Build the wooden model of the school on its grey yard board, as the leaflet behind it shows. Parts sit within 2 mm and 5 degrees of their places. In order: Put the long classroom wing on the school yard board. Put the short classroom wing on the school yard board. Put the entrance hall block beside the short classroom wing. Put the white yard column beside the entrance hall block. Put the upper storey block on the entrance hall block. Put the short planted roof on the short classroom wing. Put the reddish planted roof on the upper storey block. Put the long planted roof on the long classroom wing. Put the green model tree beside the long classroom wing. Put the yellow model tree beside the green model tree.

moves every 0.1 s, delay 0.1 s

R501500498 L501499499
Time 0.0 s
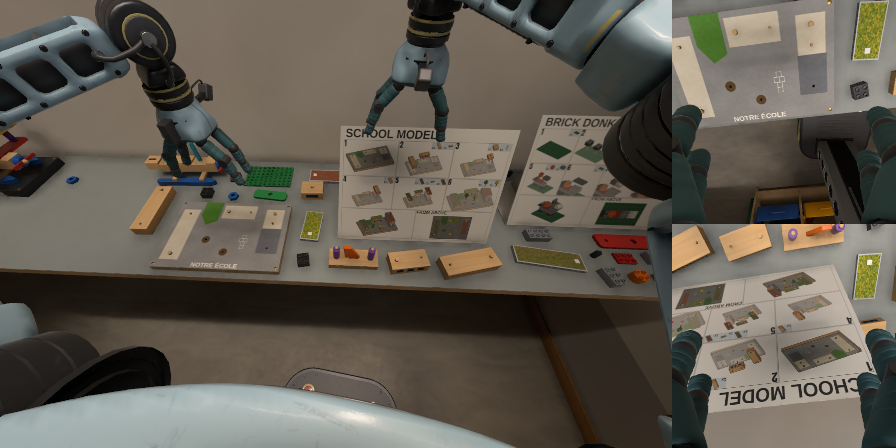C554 R535563353500600500401500517112t519434631i519566631m481566631r481434631e570522286 L441579340500600500598500483112t519566631i519434631m481434631r481566631e391535283

B501503501
B503512504
B507524507
B510535511
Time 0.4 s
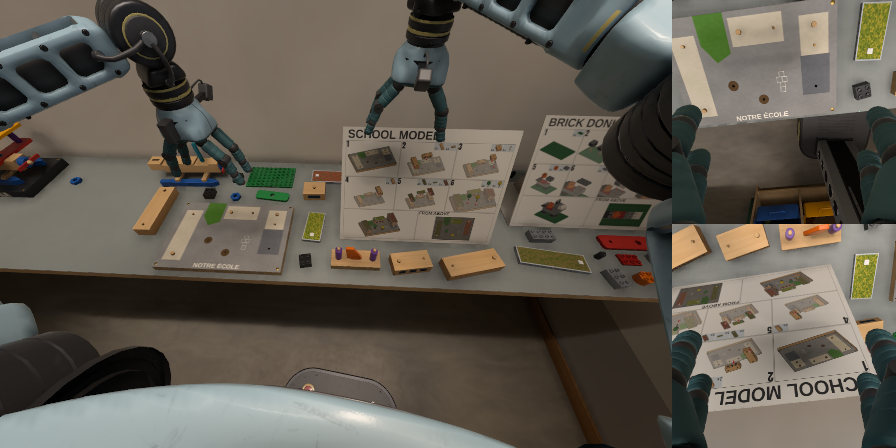C554 R534563353499600500401499517112t519434631i519566631m481566631r481434631e567522287 L440578341500600500598500483112t519566631i519434631m481434631r481566631e389535284

B513545514
B515552516
B516557517
L500499498 B517559518
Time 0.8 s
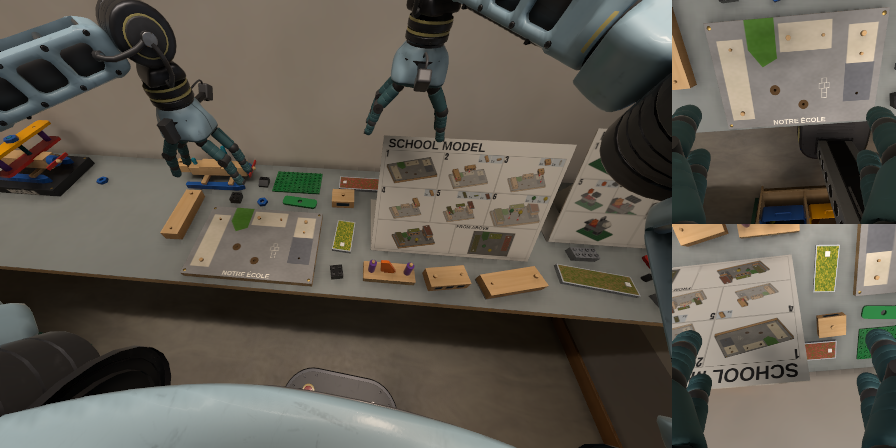C554 R535563353500600500401500517112t519434631i519566631m481566631r481434631e569522286 L441579340500600500598500483112t519566631i519434631m481434631r481566631e391535283

B517559518
B516556517
B513550515
B511541513
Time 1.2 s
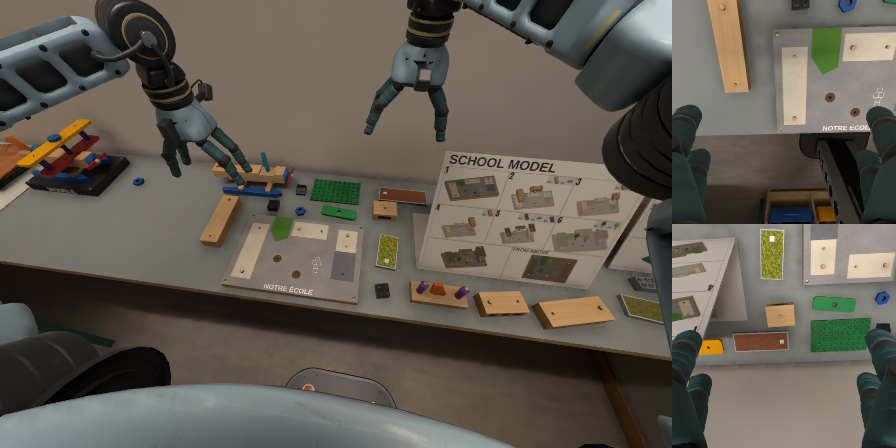C554 R535563353500600500401501517112t519434631i519566631m481566631r481434631e571522285 L441579340501600500598499483112t519566631i519434631m481434631r481566631e392535282

B509531510
B506520507
hold
hold
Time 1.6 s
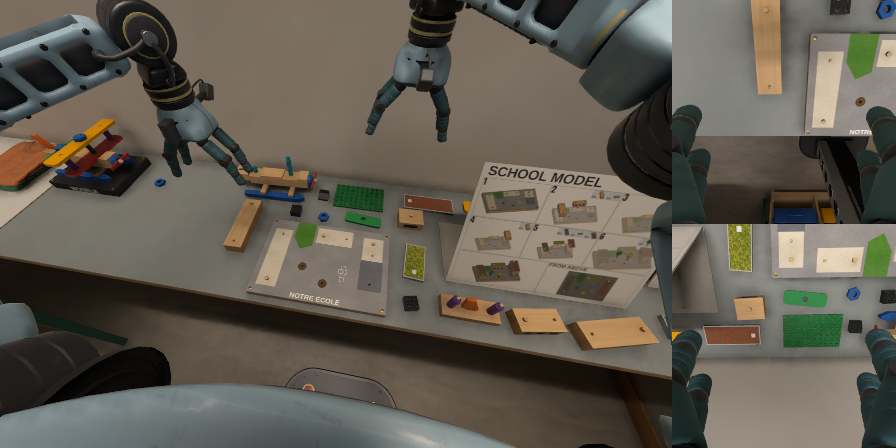C554 R536563353500600500401501517112t519434631i519566631m481566631r481434631e572521285 L442579340501600500598499483112t519566631i519434631m481434631r481566631e393535282

R503499497
hold
hold
hold
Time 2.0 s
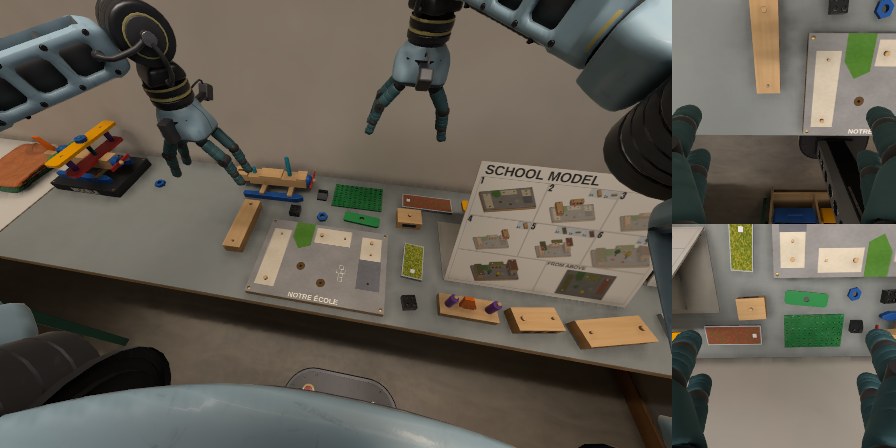C554 R535563353500600500401500517112t519434631i519566631m481566631r481434631e569522286 L441579340500600500598500483112t519566631i519434631m481434631r481566631e391535283

hold
hold
hold
L500508501t500488500i500512500m500512500r500488500
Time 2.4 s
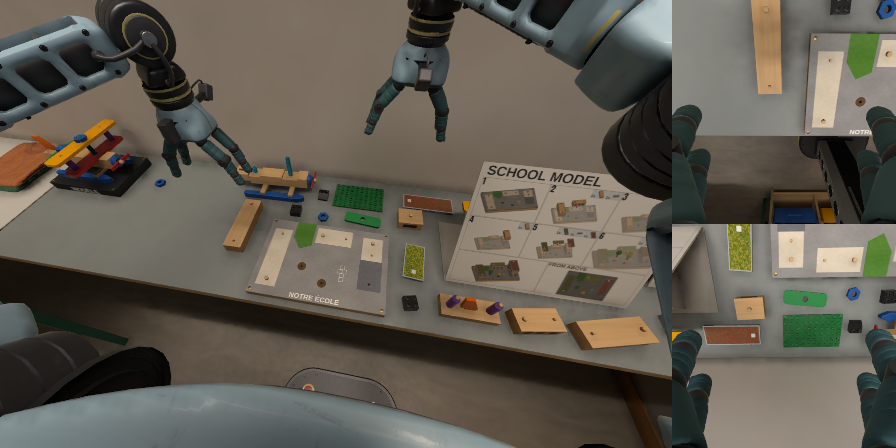C554 R535563353500600500401500517112t519434631i519566631m481566631r481434631e570522286 L441579340500600500598500483112t519566631i519434631m481434631r481566631e391535283

L498520504
L496540509t500489500i500511500m500511500r500489500
L494557514500499500500t500489499i500510499m500510499r500490499
L493571517t500489500i500511500m500511500r500489500
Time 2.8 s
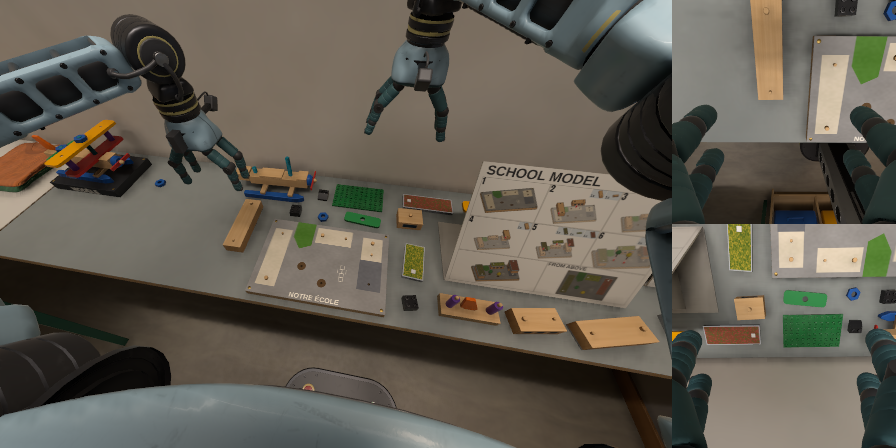C554 R535563353500600500401500517112t519434631i519566631m481566631r481434631e570522286 L440590343500600499599500483090t519552631i519447631m481447631r481553631e391538284

L493577519501499500500t500489500i500511500m500511500r500489500
L493579518t500495500i500510500m500510500r500489500e510516515
L493575517501499500500t500495500i500504500m500504500r500496500
L493561514i500504500m500504500r500496500
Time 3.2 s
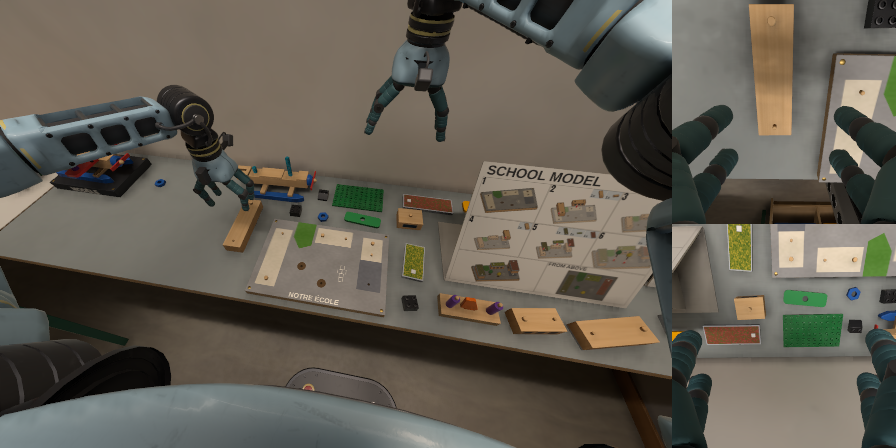C554 R535563353500600500401500517112t519434631i519566631m481566631r481434631e570522286 L437615350500600499599500484069t519542631i519458631m481458631r481542631e394543289

L495543510t500493500i500509500m500509500r500492500
L497524505t500499500i500503500m500503500r500498500
Lt500493499i500510499m500510499r500490499
Lt500502500i500498500m500498500r500502500
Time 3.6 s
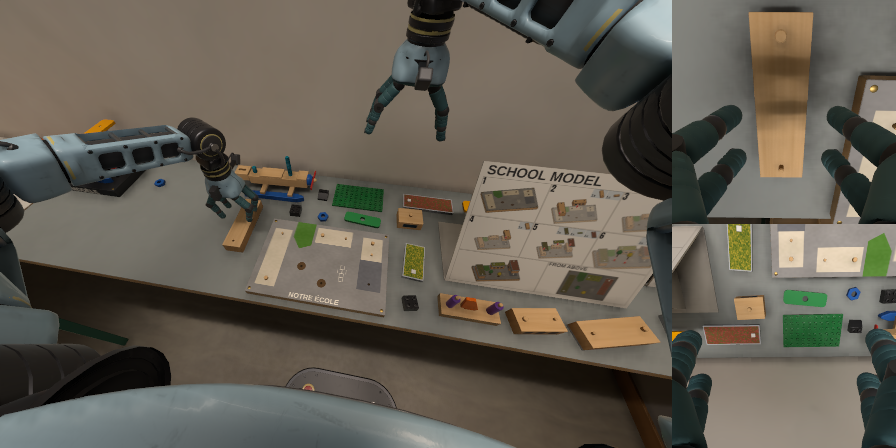C554 R535563353500600500401500517112t519434631i519566631m481566631r481434631e570522285 L436626352500600499599500484059t519538631i519463631m481463631r481537631e396547291

hold
L501499499501500501500
hold
hold
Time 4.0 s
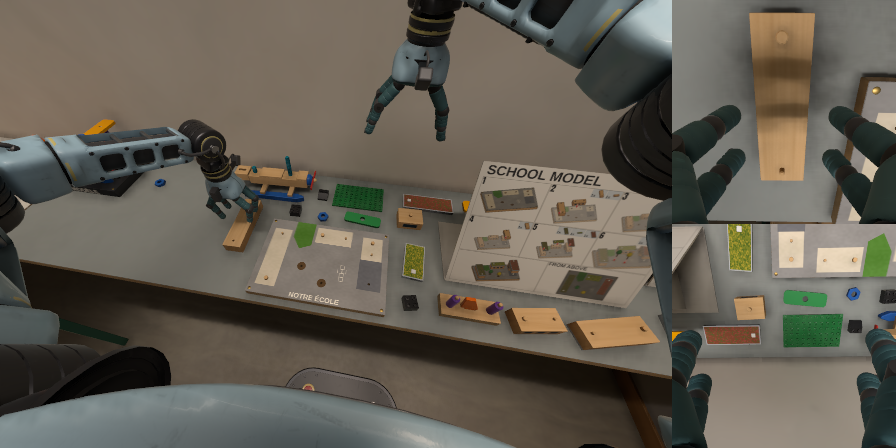C554 R535563353500600500401500517112t519434631i519566631m481566631r481434631e569522286 L436627352500600500599500484062t519539631i519461631m481461631r481539631e396547291

hold
L501506499
L501513499
L501524499500500499500
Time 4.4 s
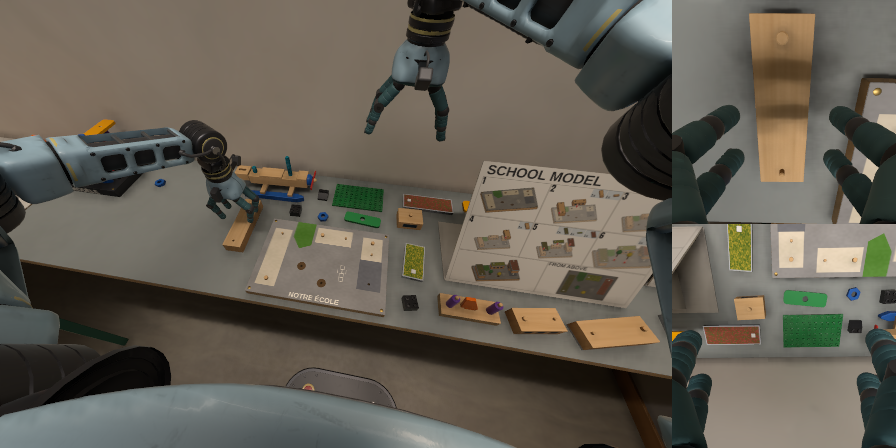C554 R535563353500600500401500517112t519434631i519566631m481566631r481434631e569522286 L436628353499600500599501484063t519540631i519461631m481461631r481539631e397547292

L500531500
L500531500t500495499i500507499m500507499r500493499
L500526499t500497500i500502500m500502500r500498500
L500515499t500493499i500510499m500510499r500490499
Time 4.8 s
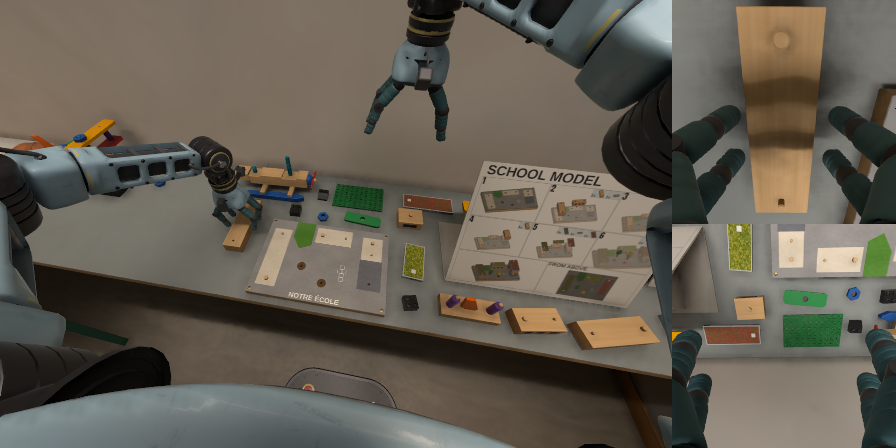C554 R535563353500600500401500517112t519434631i519566631m481566631r481434631e569522285 L436638353500600500599500485056t519537631i519464631m481464631r481536631e399551294

L500507498t500501500i500499500m500499500r500501500
Lt500501500
Lt500495500i500499500m500505500r500495500
L501499499t500490500m500505500r500495500
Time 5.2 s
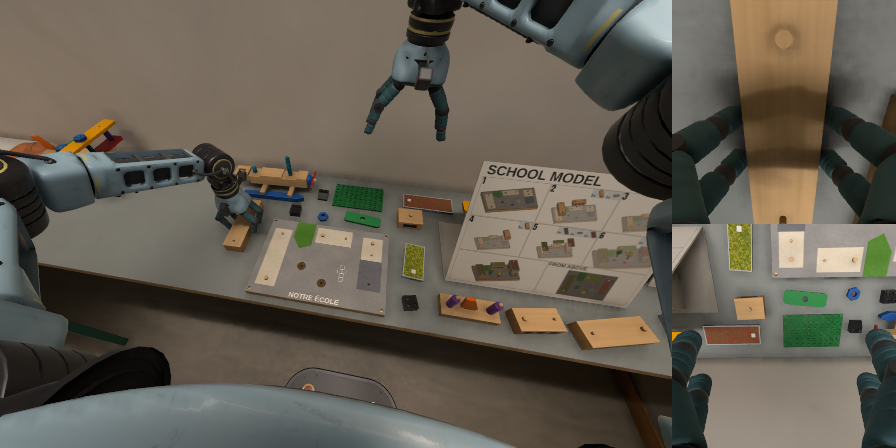C554 R535563353500600500401500517112t519434631i519566631m481566631r481434631e569522286 L435640353500600500599500484055t519535631i519465631m481465631r481535631e399551294

Li500501500m500505500r500495500
Lt500500501m500501500r500499500
Lt500493498i500516497m500517496r500485496
Lt500482494i500531491m500533489r500470490
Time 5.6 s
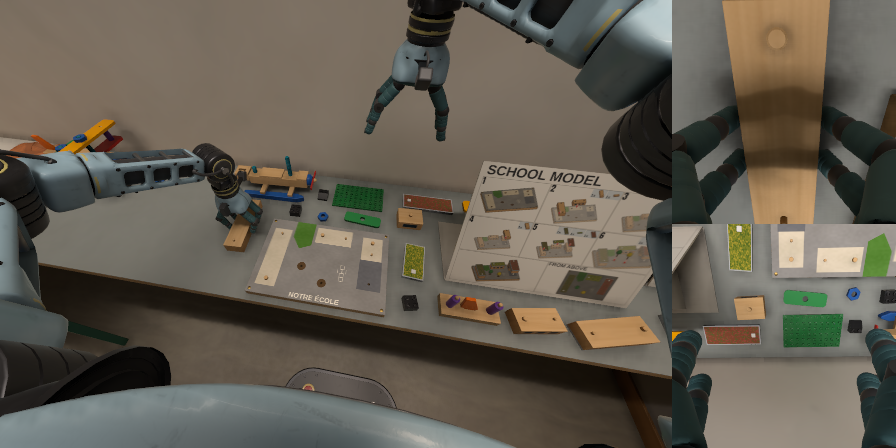C554 R535563353500600500401500517112t519434631i519566631m481566631r481434631e569522286 L436640353500600500599500484047t519530631i519466631m481468631r481531631e399551294

Lt500474490i500541484m500542482r500460483
Li500538485
Li500538485
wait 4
L501498498
hold
hold
L501498498
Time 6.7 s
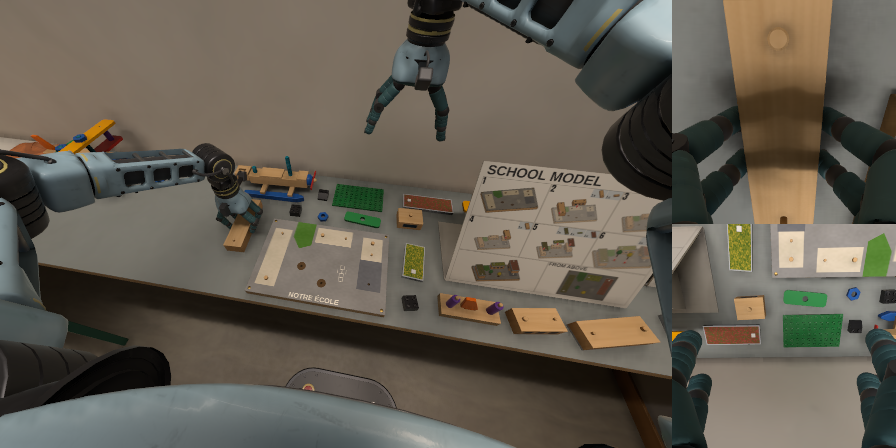C554 R535563353500600500401500517112t519434631i519566631m481566631r481434631e570522285 L436640352500600500599500484043t519528630i519468631m481469631r481529631e399551294

hold
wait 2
L501490499
L501479499500499500500
L502463498500495500500
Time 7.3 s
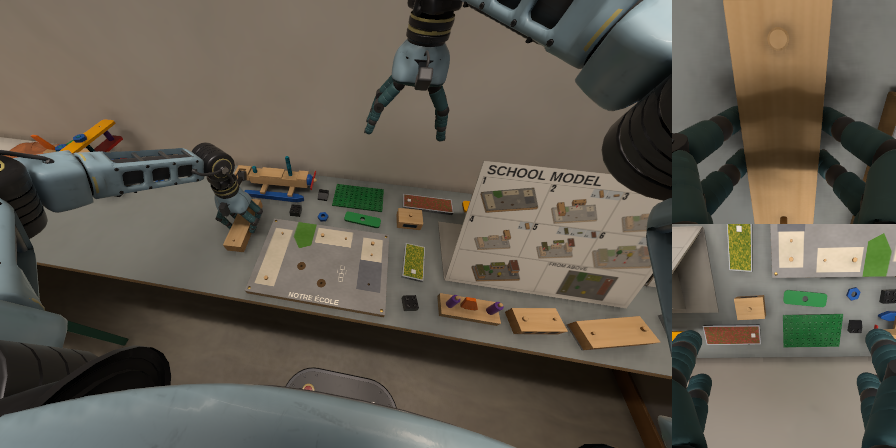C554 R535563353500600500401500517112t519434631i519566631m481566631r481434631e570522285 L436638352500600500599500485043t519528630i519468631m481469631r481529631e398551293

L503451496500488500500
L508452491500470500500e493483492
L512460486500453500500e495485494
L517473483500440500500e497490496
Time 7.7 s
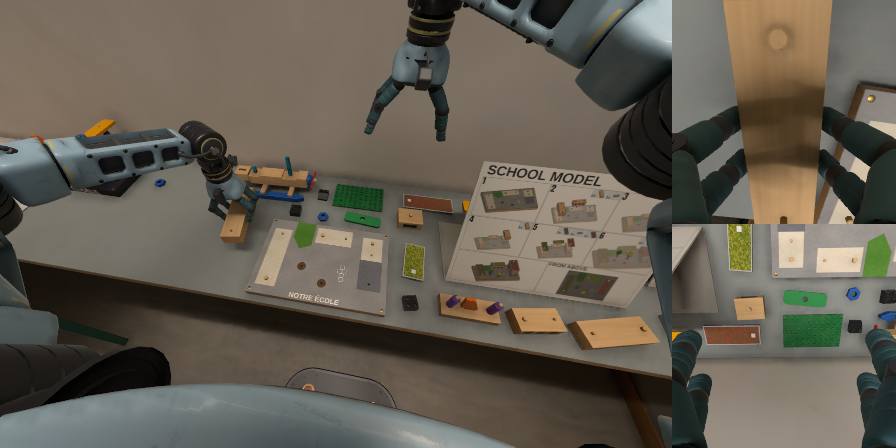C554 R535563353500600500401500517112t519434631i519566631m481566631r481434631e570522286 L438624350501600501599499512043t519528630i519468631m481469631r481529631e395546290

L520482480500435500500e499493498
L521489480500433500500e500494499
L520493479499432500500
L520496480499432500500
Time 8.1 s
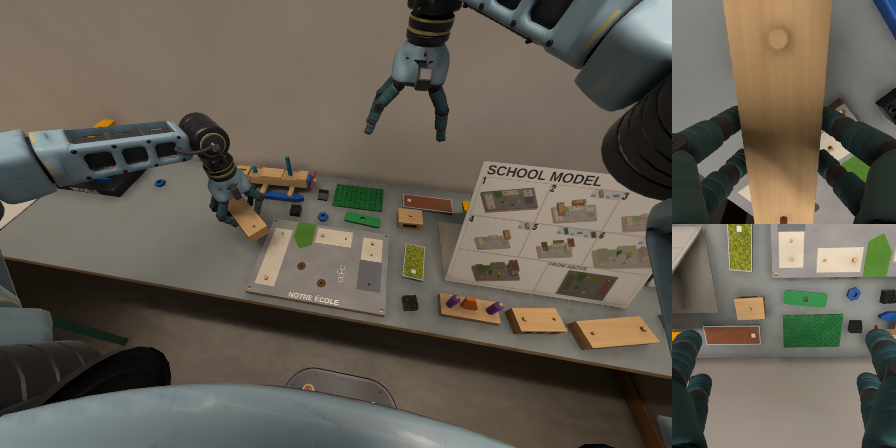C554 R535563353500600500401500517112t519434631i519566631m481566631r481434631e569522286 L444619344500600501564499577043t519528630i519468631m481469631r481529631e394543289

L520498480500432500500
L520499480500432500500
L520499480500432499500
L520500480500432499500e504497504
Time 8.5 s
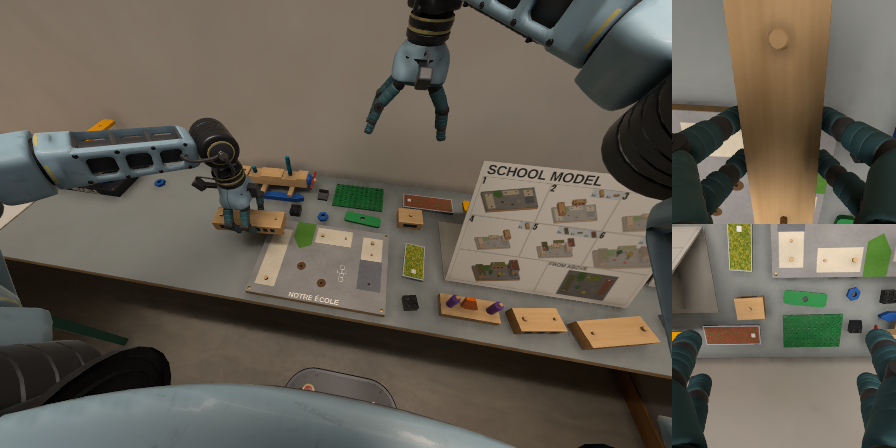C554 R535563353500600500401500517112t519434631i519566631m481566631r481434631e569522286 L450618338500600501492499600043t519528630i519468631m481469631r481529631e394543289

L520502479500432499500
L521505479500432500500
R501500498 L521509479500433500500
L520517480500435500500
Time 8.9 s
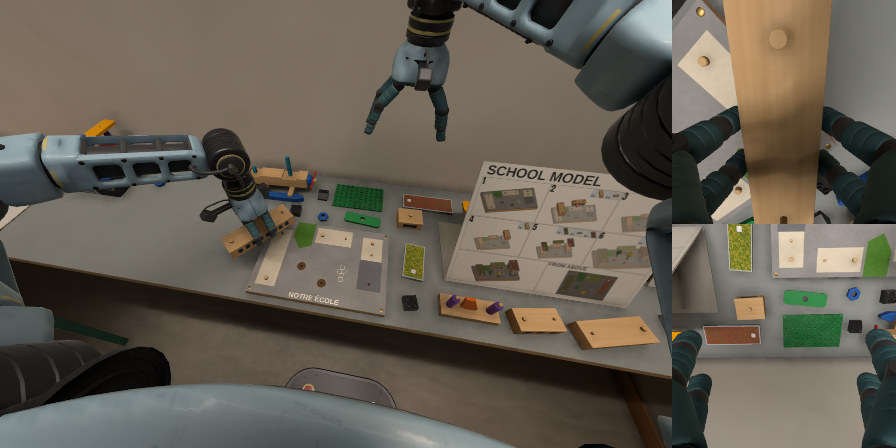C554 R535563353500600500401500517112t519434631i519566631m481566631r481434631e569522286 L457620332499600501425499566043t519528630i519468631m481469631r481529631e396543291

L518525481500441499500e509506510
L513528487500459499500
L507527491500478499500
L503518496
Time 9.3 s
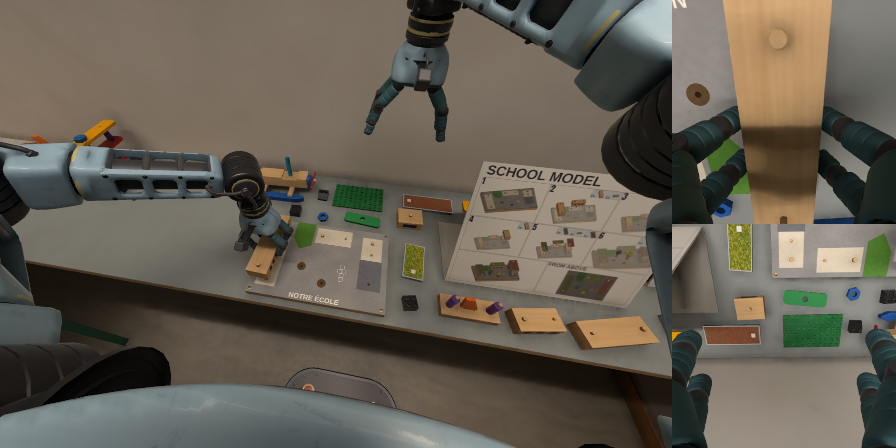C554 R535563353500600500401500517112t519434631i519566631m481566631r481434631e569522286 L462629327499600501402499518043t519528630i519468631m481469631r481529631e399546294

hold
L501502499500500500500
hold
hold
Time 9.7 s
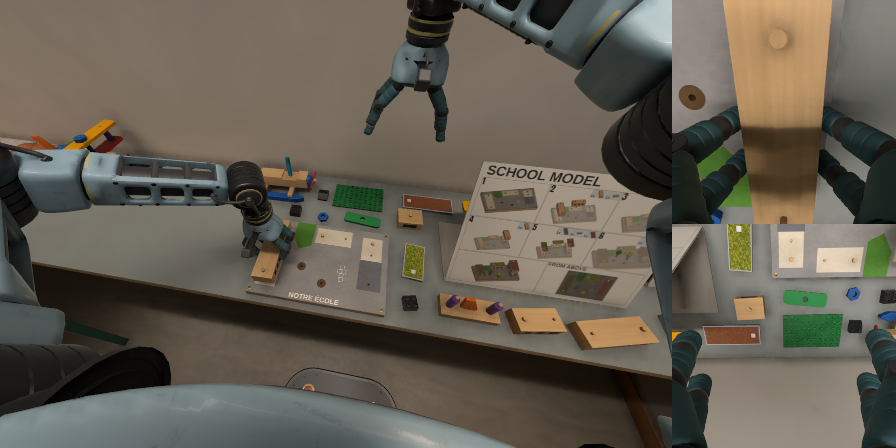C554 R535563353500600500401500517112t519434631i519566631m481566631r481434631e569522286 L462632327500600500401500517043t519528630i519468631m481469631r481529630e399547294

hold
L500502499500502499500
L499504498500503499500
L499505498500503499500
L500504499
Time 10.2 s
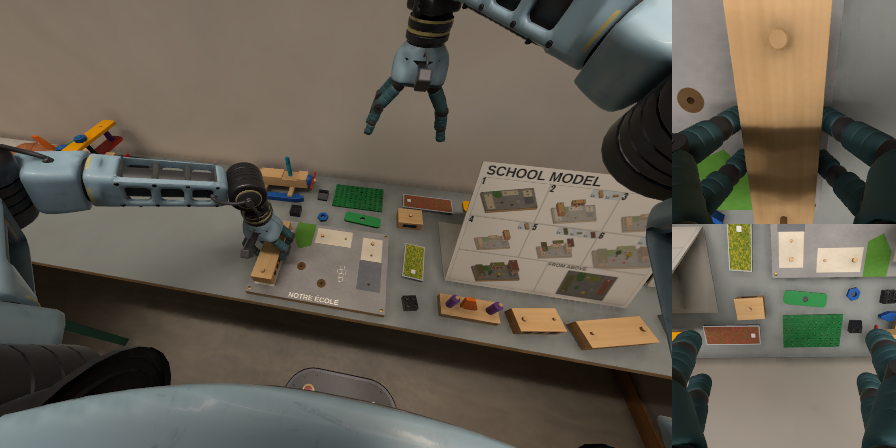C554 R535563353500600500401500517112t519434631i519566631m481566631r481434631e569522286 L462633327501600500402501519043t519528630i519468631m481469631r481529631e399547294

L501503499
L501503499
hold
hold
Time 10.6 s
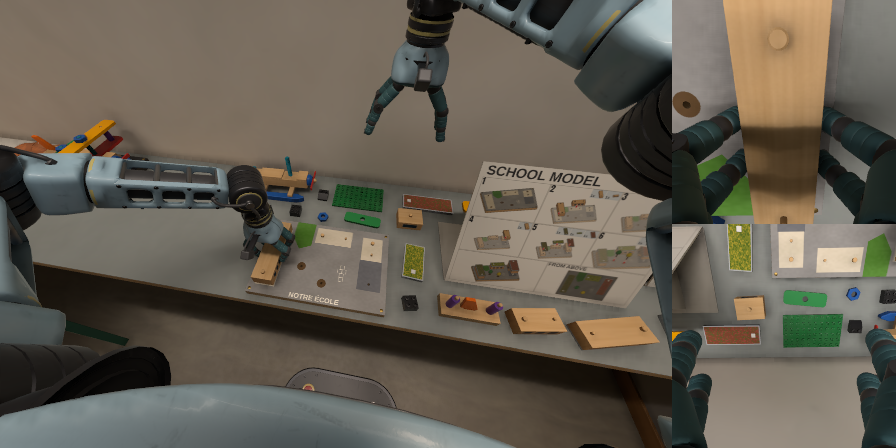C554 R535563353500600500401500517112t519434631i519566631m481566631r481434631e569522286 L462634327501600500402501520043t519528630i519468631m481469631r481529631e399548294

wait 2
L501501499
L501503499
L500503499
hold
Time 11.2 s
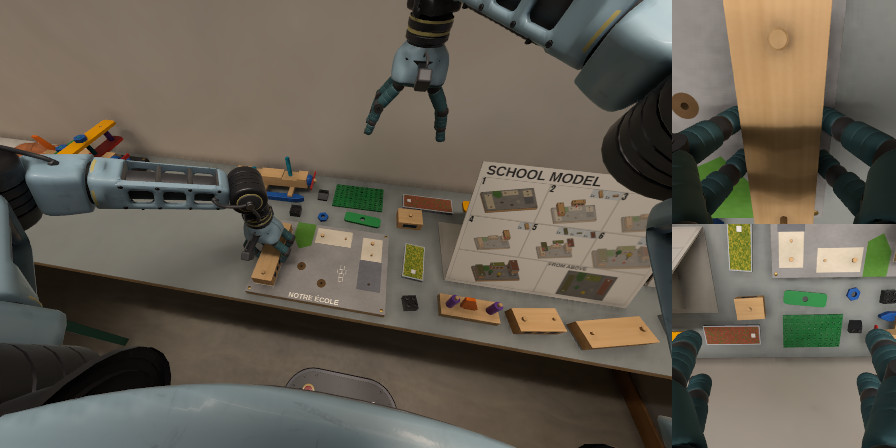C554 R535563353500600500401500517112t519434631i519566631m481566631r481434631e569522286 L462635327501600500402501520043t519528630i519468631m481469631r481529631e399548295

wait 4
L501500499
hold
hold
L501501499t500488497i500521495m500522494r500479494
Lt500501500i500501500m500501500r500501500
Lt500502500i500498500m500498500r500502500
Lt500504500i500496500m500496500r500504500
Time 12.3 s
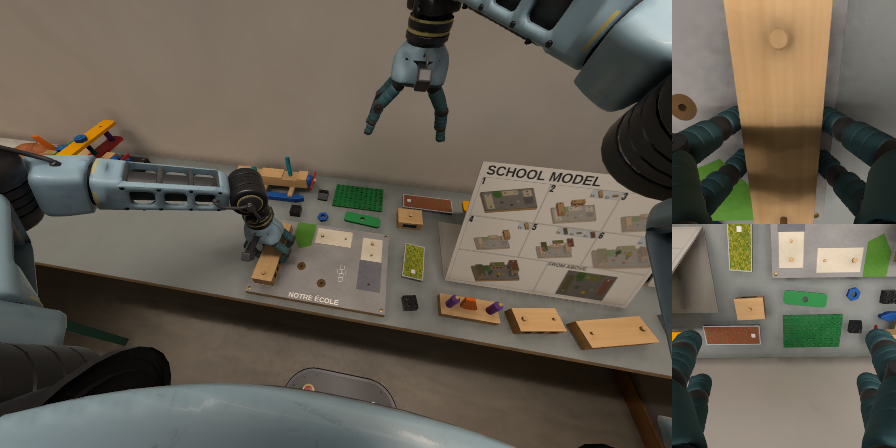C554 R535563353500600500401500517112t519434631i519566631m481566631r481434631e569522286 L462636327501600500402501520046t519530630i519467631m481468631r481531631e399548295

Lt500506500i500494500m500494500r500506500
Lt500507501i500494500m500494500r500506500
Lt500505501i500498500m500497500
Lr500502500
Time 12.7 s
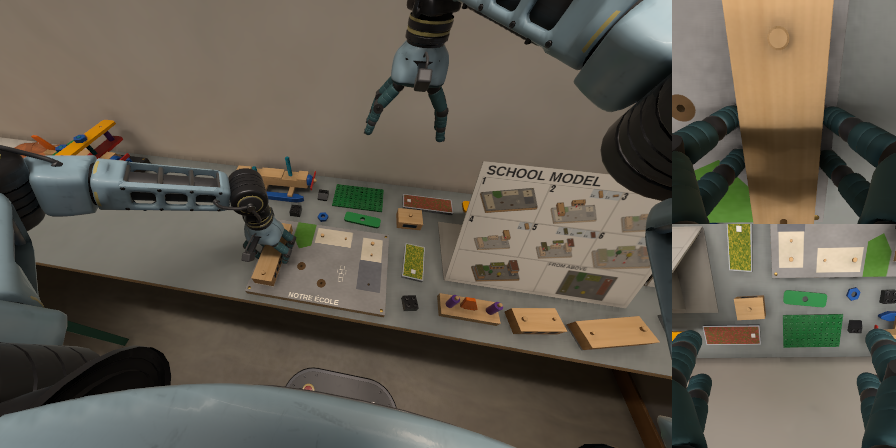C554 R535563353500600500401500517112t519434631i519566631m481566631r481434631e569522286 L462636327501600500402501520058t519536631i519462631m481463631r481536631e400548295

hold
hold
R505503493500498500500t500512500i500488500m500488500r500512500 L500490499
R511508485500495500500 L500479499500502500500
R522517471500489500500t500511500i500489500m500489500r500511500 L501460499500511501500
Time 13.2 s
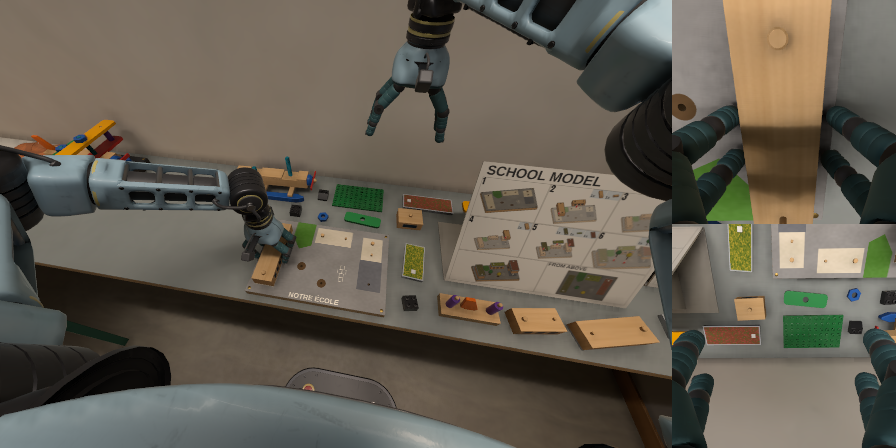C554 R536564351500600500401500515099t519443632i519558632m481558632r481442632e573521285 L462634327501600500402501520059t519537631i519462631m481462631r481537631e399548294

R532524457500483500500t500510499i500490499m500490499r500510499 L502449498500521501500t500494500i500506500m500506500r500494500
R539531446500476500500t500511500i500490500m500490500r500510500 L502458499500526501500t500488500i500512500m500512500r500488500e498484496
R542534440500472501500t500511500i500489500m500489500r500511500 L501477499500524501500t500488500i500512500m500512500r500488500
R543536438499468501500t500501500i500499500m500499500r500501500 L500492499499517501500t500488500i500512500m500512500r500488500
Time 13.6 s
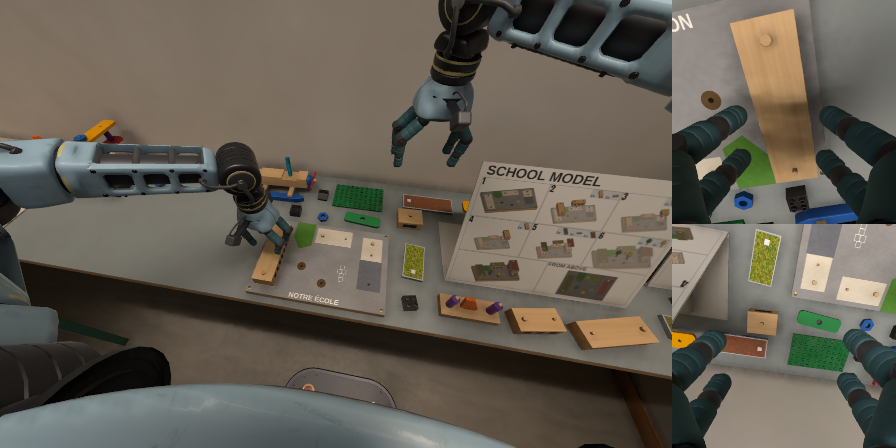C554 R547573337501600501400501492075t519455631i519547631m481547631r481453631e595521277 L462621327500600501410500543041t519528631i519471631m481471631r481529631e397543292

R543537438499465500500t500507500i500488500m500488500r500512500 Lt500497499i500505499m500505499r500495499
R544537438498463500500t500504500i500496500m500496500r500504500 Lt500488497i500518495m500518495r500483495
R545537438498462500500 Lt500497499i500504499m500504499r500497499
R547537441498461500500t500505499i500493499m500493499r500507499 Lt500489497i500515496m500516495r500485496
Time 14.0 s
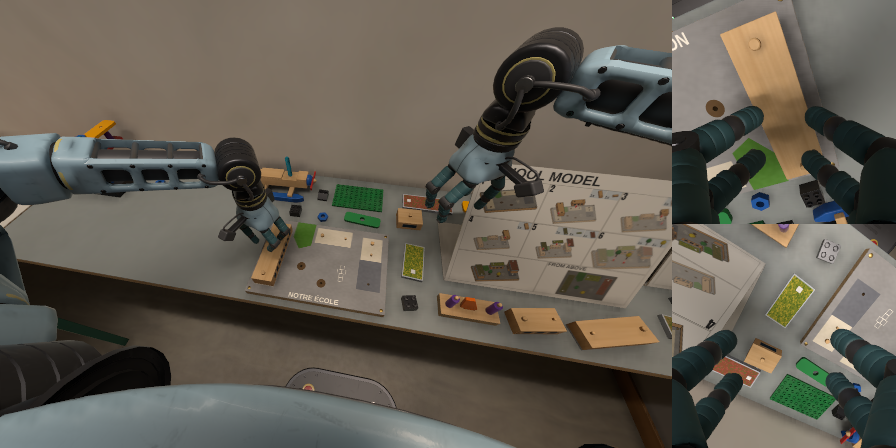C554 R561586317500600501412500453064t519460631i519540632m481540632r481460632e615529261 L461620327500600500413500550018t519518629i519484628m481484629r481516628e397543292

R550538445499461499500t500514498i500479497m500479497r500521497 Lt500502501i500497502m500497502r500503502
R555538451499461499500t500499500i500499500m500499500r500501500 Lt500504502i500495503m500495503r500505503
R560538456499461499500i500505500m500505500r500495500 Li500492503r500508503
R565537462499462499500t500492501 Lm500495502
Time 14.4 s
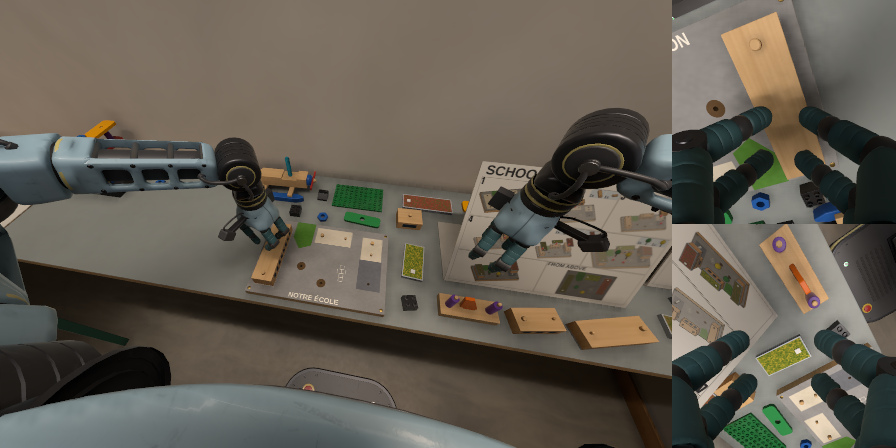C554 R579598301500600501440500420054t519464631i519534631m481534631r481467631e627540241 L461620327500600500413500550023t519520631i519481631m481481631r481519631e397543292

R568537467499463499500i500506500m500506500r500494500
R569537470499465499500
R568539471499468499500
R562543474500471499500
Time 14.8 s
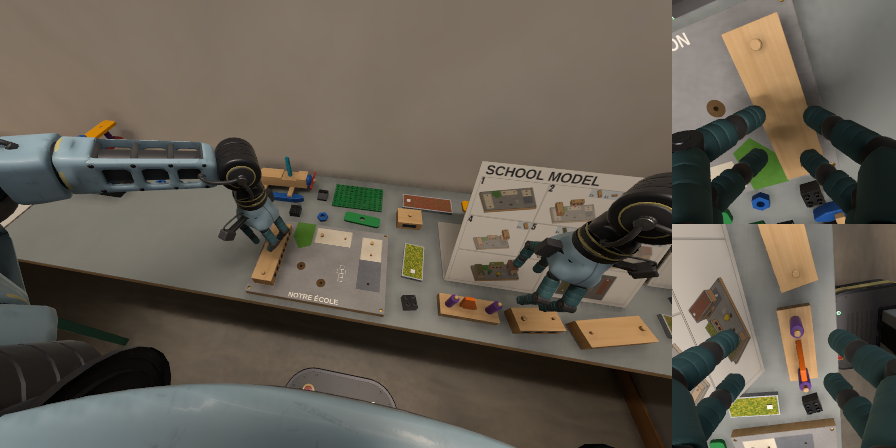C554 R600610291499600500476500403062t519461631i519539631m481539631r481461631e630550220 L461620327500600500413500550026t519521631i519479631m481480631r481521631e397543293

R553547477500476499500
R537543484500483498500
R521535490
R509521495
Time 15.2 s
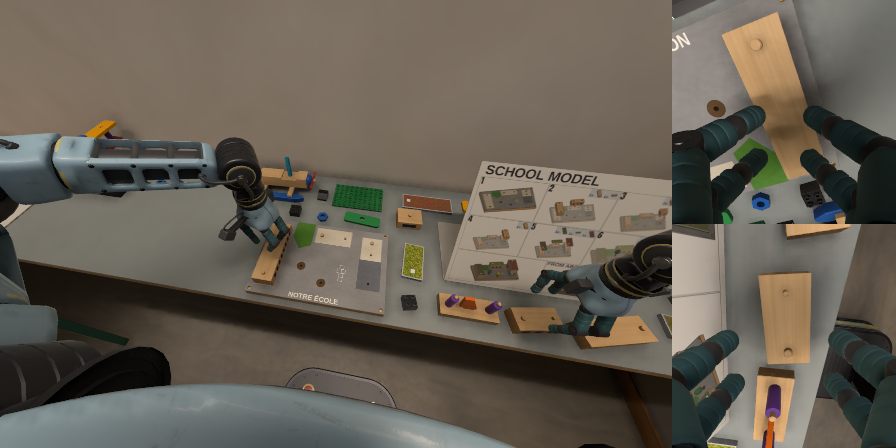C554 R614625286499600500498500400062t519461631i519539631m481539631r481461631e629553212 L461620327500600500413500550026t519521631i519479631m481480631r481521631e397543293

R503510498500499499500
hold
hold
R500500499
hold
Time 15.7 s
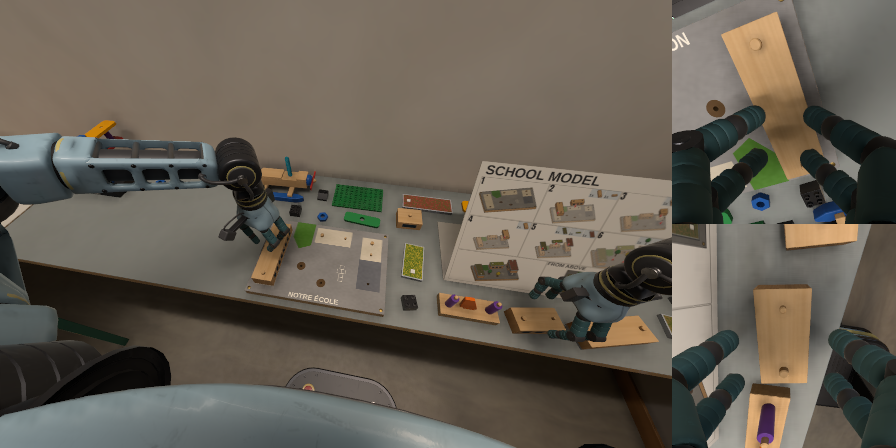C554 R615627285500600500499500400062t519461631i519539631m481539631r481461631e629553212 L461620327500600500413500550026t519521631i519479631m481480631r481521631e397543293

hold
hold
R499499499 L499500499
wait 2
R499505499
R499513499
R499524499
R499531499500499500500t500501500i500499500m500499500r500501500
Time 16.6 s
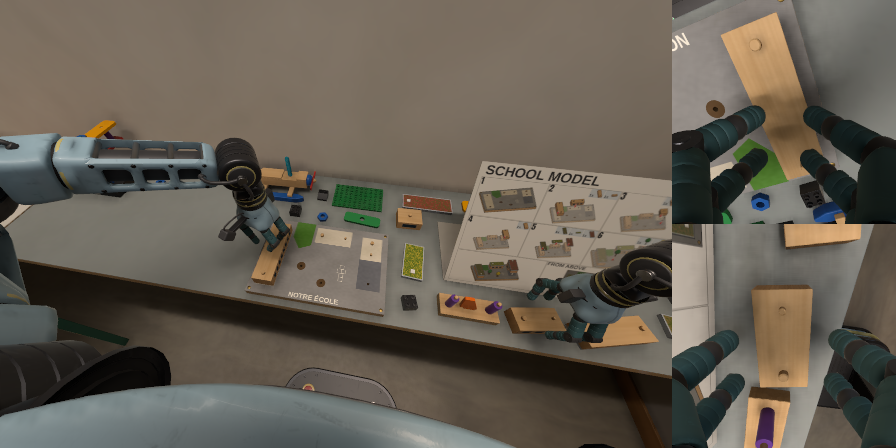C554 R615631285500600500499500400062t519461631i519539631m481539631r481461631e629553213 L461620327500600500413500550026t519521631i519479631m481480631r481521631e397543293

R499530500t500505500i500492500m500492500r500508500 L499500500
R499525499t500501500i500499500m500499500r500501500
R499515499t500506499i500490499m500490499r500510499
Rt500499500i500502500m500502500r500498500
